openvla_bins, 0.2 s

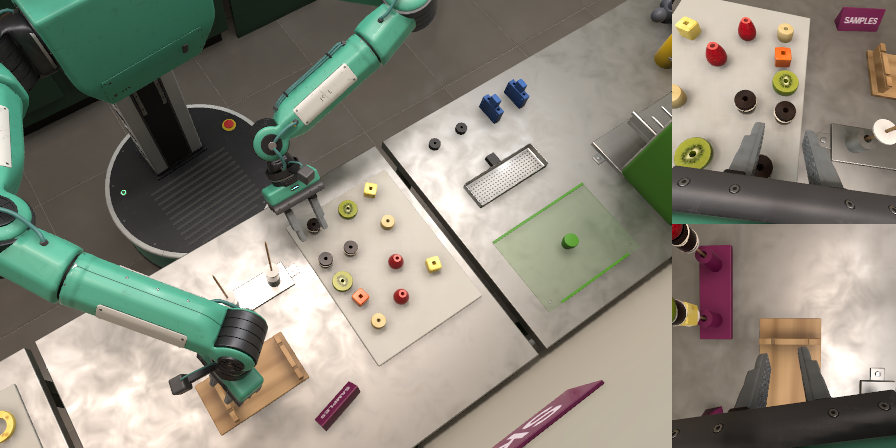R -198 289 985, -27 57 77, -69 -68 26, 30. L -50 10 1156, 37 82 44, -84 50 -22, 41. Base. Camera 1936, 2 -39 -92

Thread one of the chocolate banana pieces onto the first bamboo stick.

128 128 128 128 128 128 69 131 135 131 128 128 128 95 128 128 128
